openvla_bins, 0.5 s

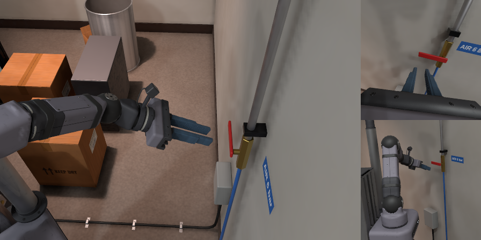R 68 42 829, 88 25 41, 10 74 -67, 27. Camera 1604, 0 -66 -75

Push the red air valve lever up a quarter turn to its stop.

85 126 128 128 129 127 250
